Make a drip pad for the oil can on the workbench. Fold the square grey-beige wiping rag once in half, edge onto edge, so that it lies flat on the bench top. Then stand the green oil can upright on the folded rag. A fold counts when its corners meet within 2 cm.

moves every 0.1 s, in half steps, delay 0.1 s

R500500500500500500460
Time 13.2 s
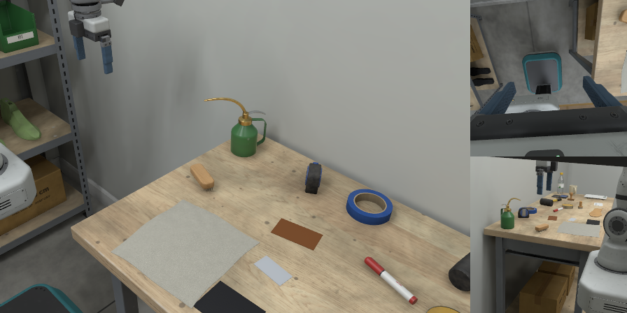C535 R414629533500600500575500433110e337543487

R503506490500504500460
R509514471500512500460
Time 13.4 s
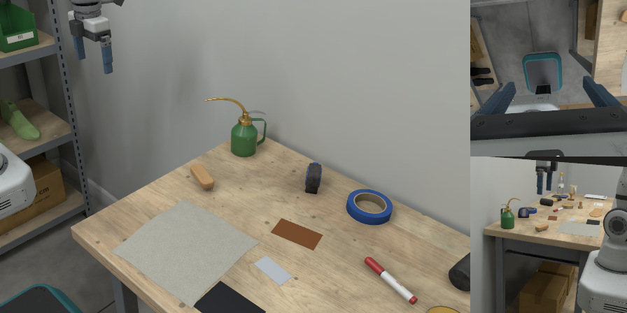C535 R414629533500600500575500433110e337543487

R516526448500522500460
R522536429500528500460
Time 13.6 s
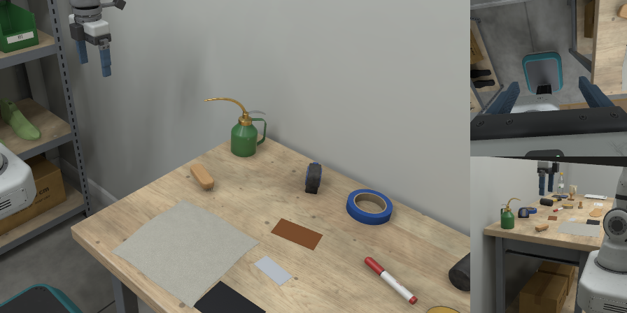C535 R415632527500600501569500428088e337543487

R527542418500534500460
R528544412500536500460
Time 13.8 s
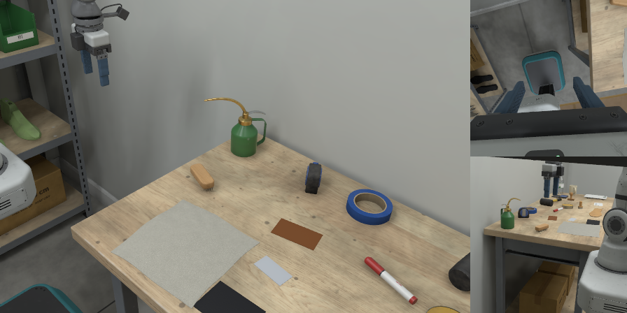C535 R418636519500600501561501420070e338543488

R528544412498538500460
R528544412498538500500
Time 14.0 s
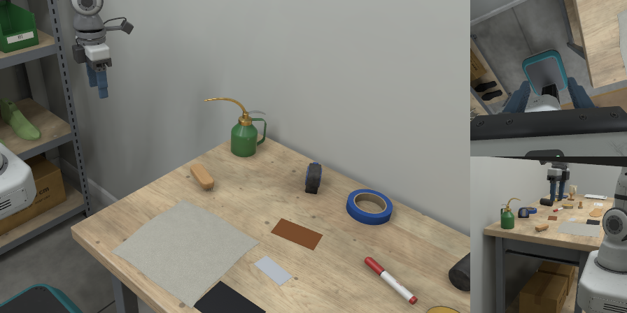C535 R421641510500600501549501413052e339543489

R529544414498538500500
R529542414498538498500
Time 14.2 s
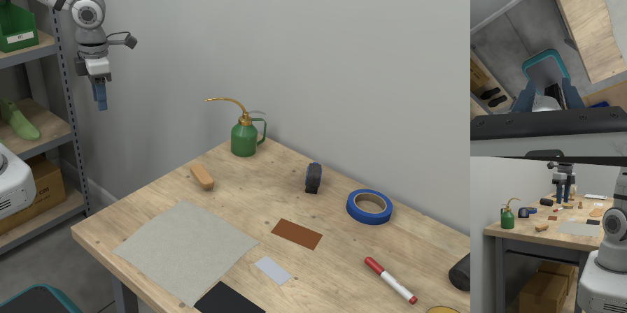C535 R423644504500600501540501409038e341543489

R527542415498538498500
R527542417500538500500
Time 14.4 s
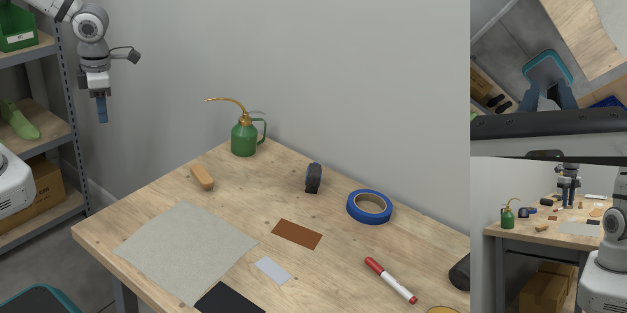C535 R427649493500600500525500403030e347543489

R527544417500538500500
R529544416498538500500
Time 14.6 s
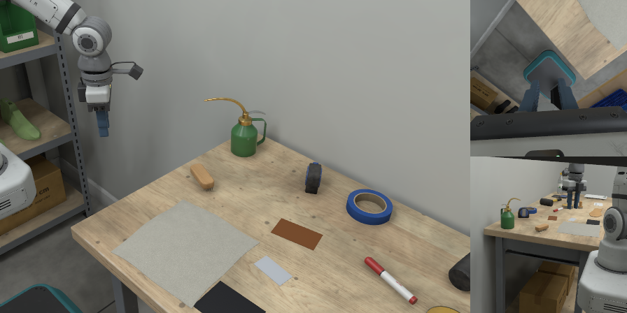C535 R429654485500600501511501401030e352543488

R527542417498538500500
R529542416498538500500
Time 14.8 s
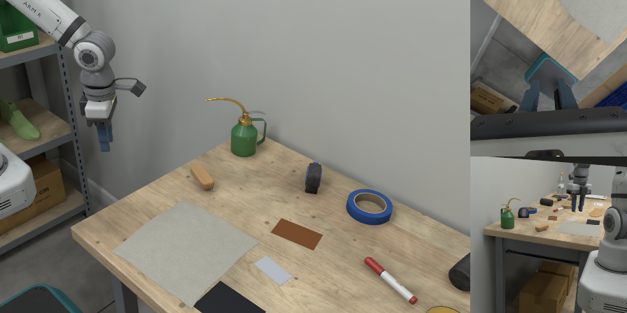C535 R432658476500600501498501400030e358544486

R529542416498538498500
R529542416498538498500
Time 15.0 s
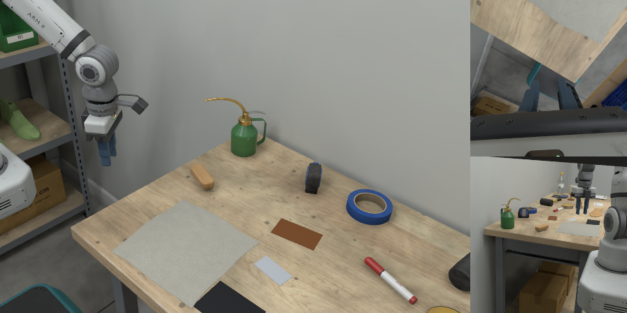C535 R435663468500600501485501401030e364546483

R527544415498538500500
R528544412498538500500
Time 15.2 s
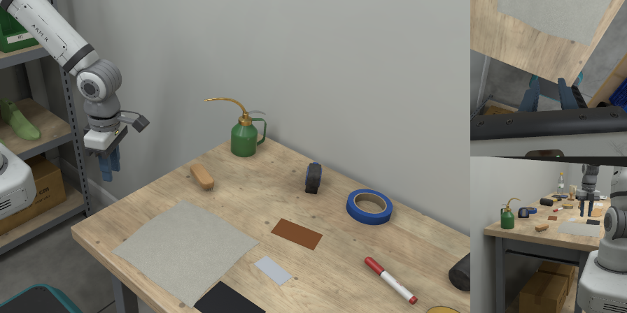C535 R438667459500600500471500404030e370548479

R530546412500538500500
R528546412500538500500
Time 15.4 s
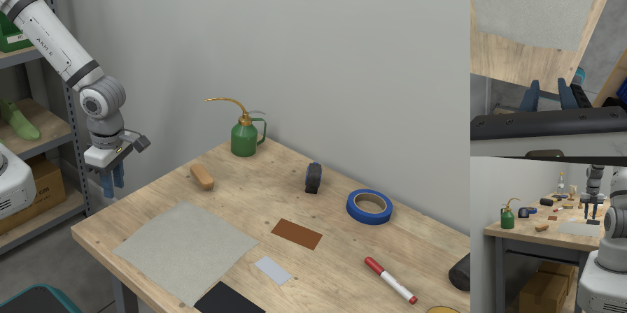C535 R441672450500600500459500409030e377551475

R527550417498534500500
R524556427498530500500
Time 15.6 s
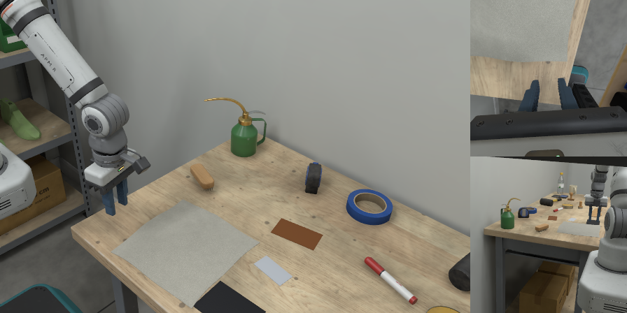C535 R444677441499600501448500415030e383554469

R517554450498520498500
R507550477
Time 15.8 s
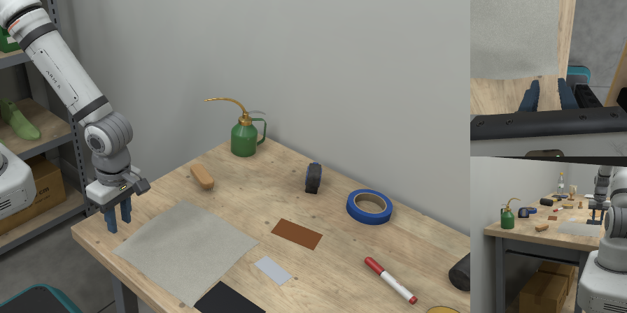C535 R446683435500600500441500420030e388558465

R502534496
R500516502500500500500
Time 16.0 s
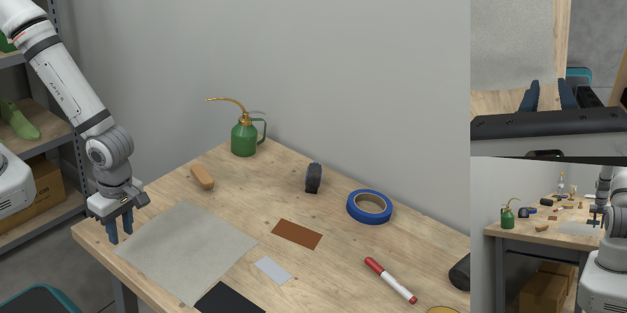C535 R446687435500600500440500420030e390559463

hold
hold
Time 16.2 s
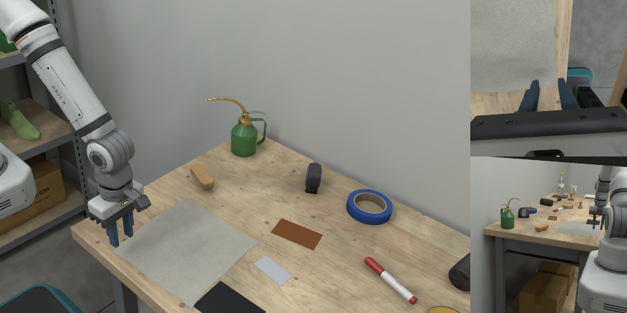C535 R446687435500600500440500420030e390560463

hold
R501522508
R502544514
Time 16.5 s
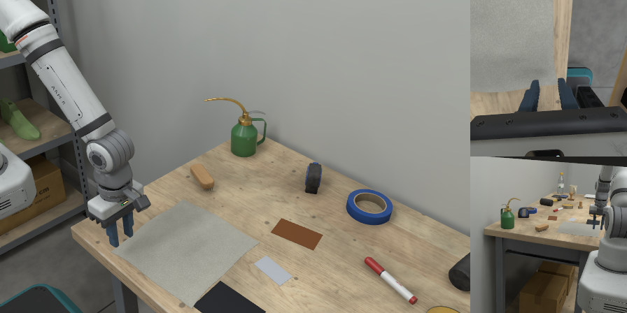C535 R446687435500600500440500420030e391560463

R501550512
R503534506
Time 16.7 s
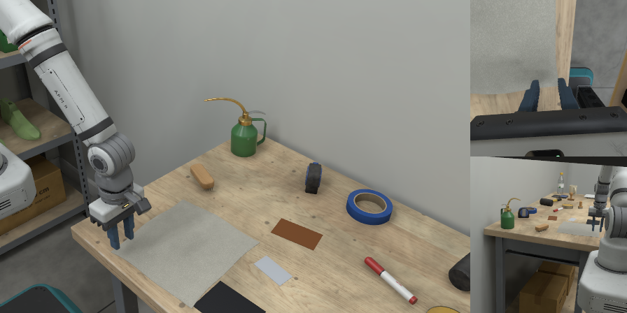C535 R446691436500600500440500420030e393561463

R500520500
R500512500
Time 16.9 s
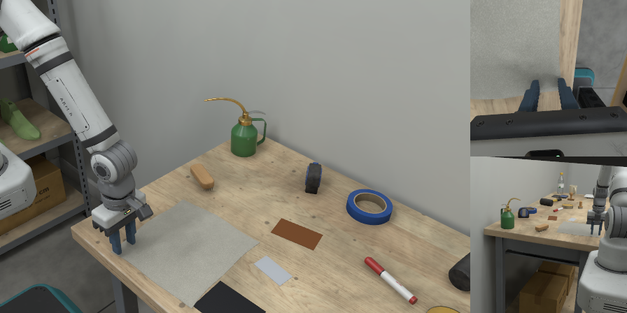C535 R446696437500600500440500420030e395564461

R500506500
hold
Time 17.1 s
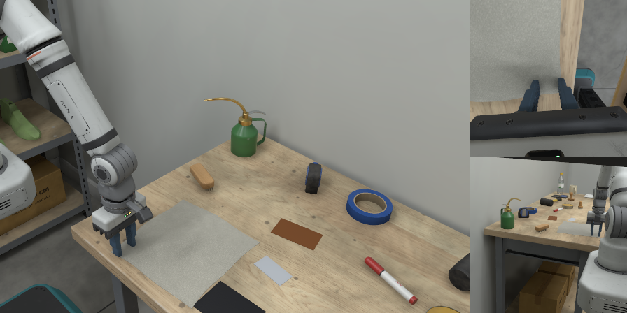C535 R446696437500600500440500420029e396564461

hold
R502504502500500500491
R505506506500500500490
R505506508500500500490
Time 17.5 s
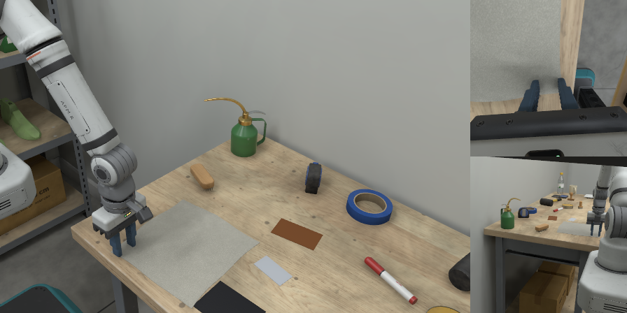C535 R446697437500600500440500420029e396564461

R505506508500500500490
R505506506500500500490
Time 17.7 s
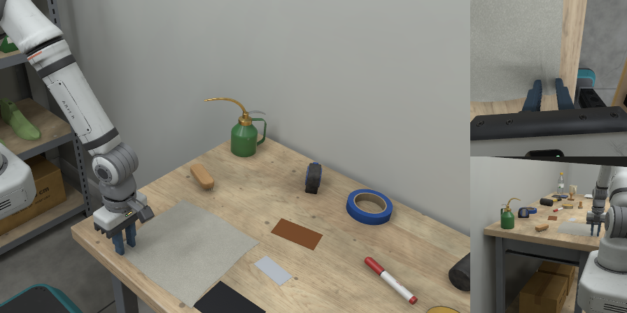C535 R447697438500600500440500420017e396564462

R505506508500500500492
R505506508500500500495
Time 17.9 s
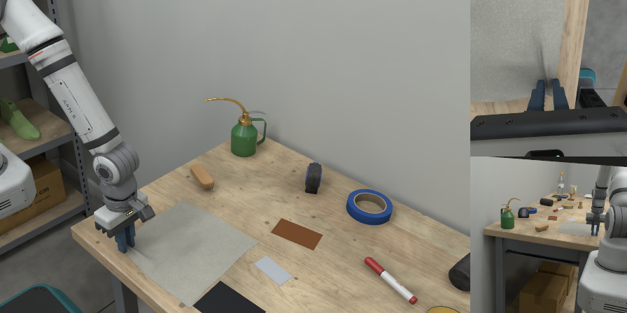C535 R447697438500600500440500420007e396564462

R505506509
hold
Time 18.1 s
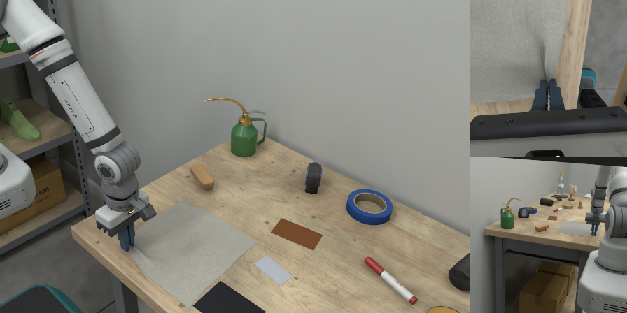C535 R448696439500600500440500420003e397564463

R502506504
hold
